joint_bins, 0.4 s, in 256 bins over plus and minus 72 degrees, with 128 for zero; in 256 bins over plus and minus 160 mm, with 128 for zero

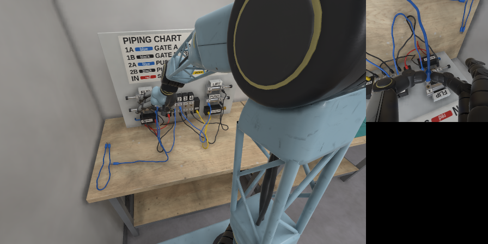R joints -33 5 -27 117 25 30 -88, 685 123 284, 48 23 -85, 16 93 34, 6, tips 0 -13 158, 30 95 176, 0 17 161, -30 94 176. Torso joints 469. Base. Head -16 40. Camera 22 180 750, 74 -21 -64, -28 -96 0

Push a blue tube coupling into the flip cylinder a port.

140 144 129 116 163 139 83 0 128 128 128 128 128 128 128 128 128 128 128 128 127 128 128 128 128 128
